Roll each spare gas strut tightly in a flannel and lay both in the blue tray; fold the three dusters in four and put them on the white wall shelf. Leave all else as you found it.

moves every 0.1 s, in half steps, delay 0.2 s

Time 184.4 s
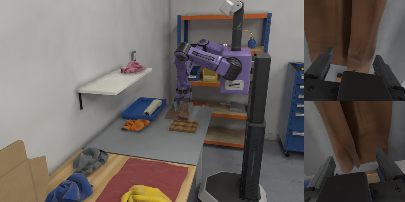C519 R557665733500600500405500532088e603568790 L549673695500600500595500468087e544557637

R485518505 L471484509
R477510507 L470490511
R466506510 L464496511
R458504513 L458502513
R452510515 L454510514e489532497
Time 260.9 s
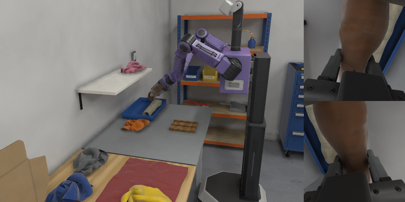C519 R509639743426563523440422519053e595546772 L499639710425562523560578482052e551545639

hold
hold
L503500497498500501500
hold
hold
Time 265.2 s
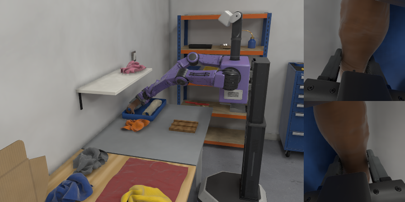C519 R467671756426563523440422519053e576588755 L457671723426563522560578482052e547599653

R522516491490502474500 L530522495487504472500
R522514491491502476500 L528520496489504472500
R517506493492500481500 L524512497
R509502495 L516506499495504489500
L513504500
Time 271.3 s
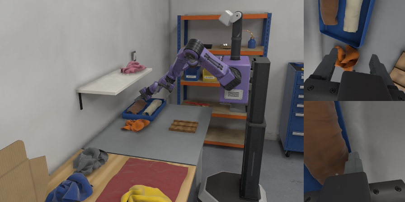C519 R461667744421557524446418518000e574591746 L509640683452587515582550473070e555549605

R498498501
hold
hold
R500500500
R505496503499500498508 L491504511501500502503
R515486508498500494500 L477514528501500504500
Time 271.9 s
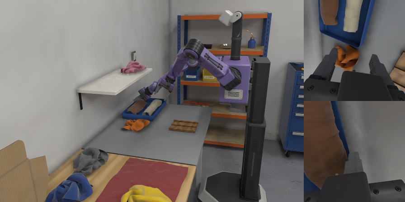C519 R459667745421556524447417518000e574593745 L509640683452587515582550473070e555549605

R523478514498500492507 L463522545502500506500
R528472517497500490500 L456528553502500506500e476528558
R530472516497498489507 L452528556502498508505e474534558
R532472515498498488500 L452528556502498508500
R532476515498500486517 L450530557502498508500
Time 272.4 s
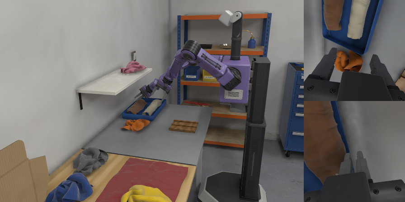C519 R463663747423560523443420519020e575587748 L503644690450585515581553474078e552552612

R532484517497500484500 L445534561502500508500
R532490517495500483516 L440536564
R532496517494500481500 L436538565502502506500
R532496517494500481517 L437538567e479568561
R534496515494500481500 L436540565504500505500e483574560
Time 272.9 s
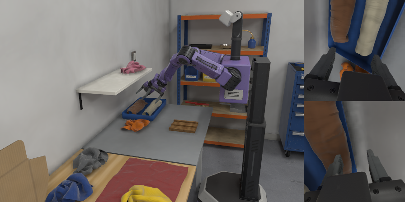C519 R470659750430568521435427520053e578578753 L491651702446583515579556475078e547560625

R529504512495500483504 L435542562e484582559
R520524504495500485500 L428548553
R513542502496500487504 L422554547
R508552500496500487500 L417558542
R502550499497500490500 L426554533
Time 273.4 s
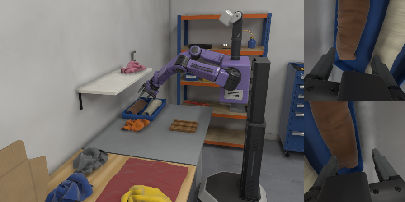C519 R475661753439577518426437523078e580577759 L477660715444581516578558476078e543576638

R492542502498500494500 L446546523
R485534505 L466536512
R481530506 L475532508
R480530504 L477530507
R479532506 L477530507
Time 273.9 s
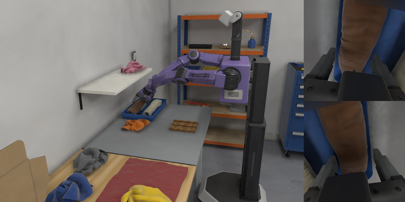C519 R474670754444581517423441524078e578585758 L465670721444581517578558476078e545596649

R483528505500500500494 L483528505501500502494
R492520502 L492520500
R499512498500500500494 L500514500500500500494
R505514496 L503510497
L504510499
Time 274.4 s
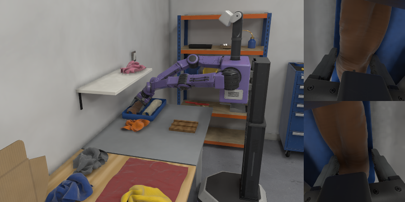C519 R471675755444581517423441524066e576593756 L462675722444581517577559476065e550607656

R499510498 L501508498500500500497
hold
R499506496500500500497
R499504498
hold
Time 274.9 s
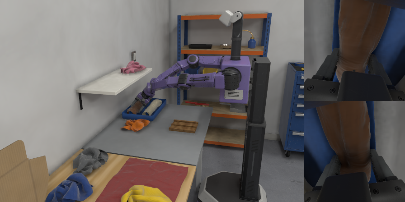C519 R472676754444581517423441524063e576593756 L462676721443580517577559476063e549607655

R500506500 L502506499
R500506500500500500493 L502506499498500499493
hold
R500506500500500500493 L502506499499500498493
hold
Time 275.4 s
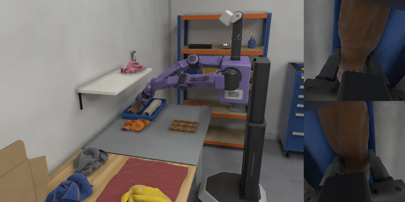C519 R472677754444581517423441524056e576593755 L462676721443580517577559476057e549607655

R500504500498500501493 L502506499499500498493
hold
R500504500499500498493 L502506499499502498493
hold
hold
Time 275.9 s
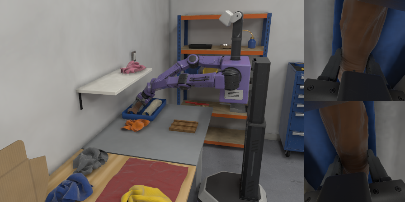C519 R472676754443580517423441524053e576593756 L462676721443580517577559476052e549607655

hold
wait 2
R498486501500500506500 L503488503499502504500
R500466500502502512500 L505472503498502509500
R502448499503502516500e508440506 L507454504502502514500
R508436498504500520500e511428503 L513442500503502518500e480422468
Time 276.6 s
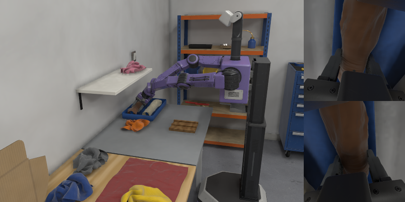C519 R472676754443580518423440524053e576592755 L462676721442580517576560476052e549606654

R515430495504500522500e513422496 L522438497506502519500
R523432493504500522500e517416488 L530438495506502519500
R533434490503500516500e520418492 L539440492
R545438489e528420504 L550444491
R557440487e535424512 L562446490
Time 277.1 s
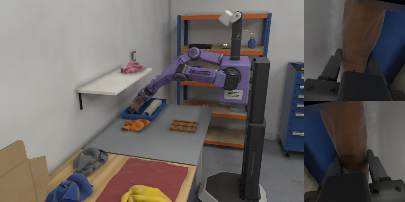C519 R475665754433572521432430521053e578579755 L465665721433571519568570479052e545591649

R565444487e541428517 L570450489
R573454486497500497500e542432514 L579458486496502495500
R579464484497500490500e541436513 L583468485495502489500
R583472483495502485500e541442513 L589478483493502483500
R587476482495502483500e543446512 L591486483492502481500
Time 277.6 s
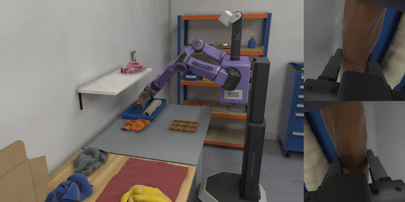C519 R487656751433572520432430522053e585563757 L477655719433571520568570479052e546574644

R589480483492500481500 L593488484492502480500
R591482483492500481500 L593490484492502480500
R589484483492500481500 L595492484492502480500
R589490483494502481500 L593496482492502480500
R589496483494502479500 L593502482491502478500e505480482
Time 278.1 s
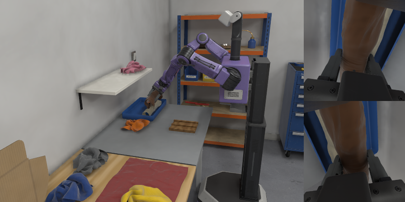C519 R506653748444581517423442524053e594552760 L496653716444581516577559476052e549564640

R589502483492502475500 L593510482490502474500
R589508483489502472500e531496539 L593514482489502470500
R589512483489500472500e527502540 L593518482488502468500
R589514483489500472500e524506539 L593520484488504468500
R589516483491500471500e523506533 L593520482490502467500
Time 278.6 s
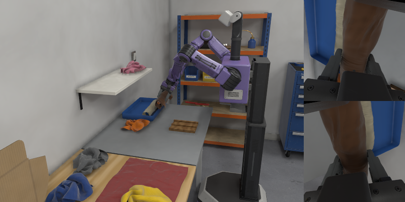C519 R525655745460591512413458527053e602547764 L515654712459591511587542473052e550560636

R587516482491502469500 L591520483490502467500
R584518481491502469500 L590522481491502469500
R580520482491502471500 L584524481491504471500
R576524481491500476500 L580528480492504473500
R573530480492500475493 L573532480492500473493e487524498
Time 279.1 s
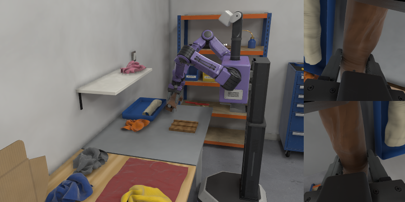C519 R543659741482598506406481529053e606549772 L533659709481598505594520471046e549561635

R557532483494500479500 L557528483494500479500e487524498
R534522490 L533518490496500487493
R515510495498500494493
L503502497499500498493
R502500499500500500493
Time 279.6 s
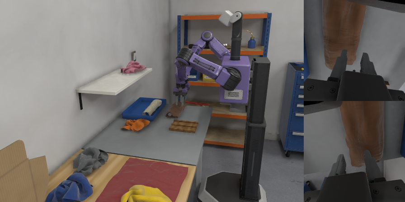C519 R555665738496600501405496530034e606551774 L546665705496600501595504469031e547564634

L500498500500500500493
R500500500500500500493
L498500501500500500493
R500500500500500500493 L500500500
L500500500500500500496
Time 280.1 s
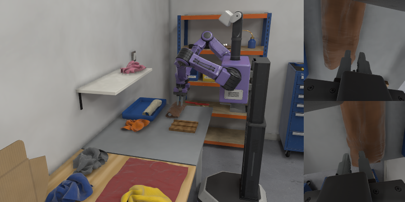C519 R555665738496600501405496530020e605552774 L546664705496600501595504469010e547564634

R500500500500500500495
L500500500500500500497
R500500500500500500497
hold
hold
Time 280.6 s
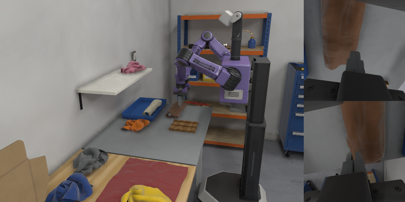C519 R555665738496600501405496530000e605552774 L546665705496600500595504469000e547564634

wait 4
R498498528501500502540 L482496474501500502540
R496496556502500506540 L462492451502500506540
R493494580502500508540 L446488431504498507540
R494496583504500507540 L442490428504498507540e494488425
R496508585504500505540 L444502427502498506540e491500428
R498522582502500501526 L445514429501500504526
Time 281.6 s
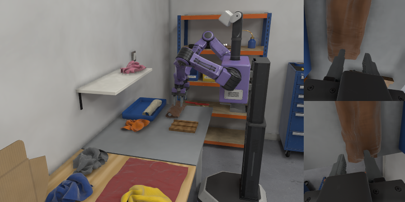C519 R555664745494600501405494530040e609552778 L541664699494600502595506470040e546563628

R499532580 L447526430
R499534573500500500500e517534537 L449528436
R499524552e514526527 L465520454
Re507516517 L482510474
hold
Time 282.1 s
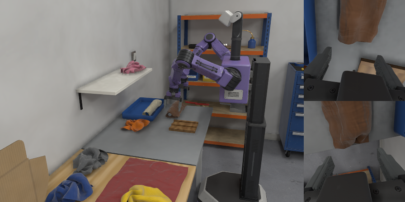C519 R554668762492600502405491530094e615557786 L529666684491600503595509470094e544564614

hold
R502500499
hold
hold
hold
L502498501
